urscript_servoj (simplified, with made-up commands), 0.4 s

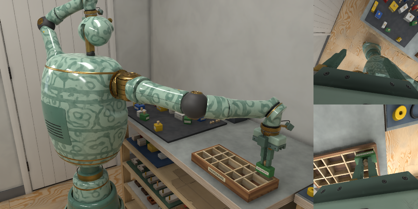R joints 96 98 -98 63 123 -99 15, 265 -746 106, -1 -1 -100, -33 -94 2, 13. L joints 168 51 -106 110 -93 141 -172, 287 239 485, 10 0 -100, 0 -100 0, 110. Torso joints 336. Base. Camera -712 -1022 680, 72 60 -34, 64 -77 -1
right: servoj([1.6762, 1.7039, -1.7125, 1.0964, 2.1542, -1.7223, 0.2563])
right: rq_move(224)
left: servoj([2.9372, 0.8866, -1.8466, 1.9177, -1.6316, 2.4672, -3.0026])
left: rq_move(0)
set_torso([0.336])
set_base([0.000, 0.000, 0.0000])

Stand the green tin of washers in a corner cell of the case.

right: servoj([1.6626, 1.7072, -1.7391, 1.0993, 2.1618, -1.6621, 0.2374])
right: rq_move(255)
set_base([0.000, 0.000, 0.0001])
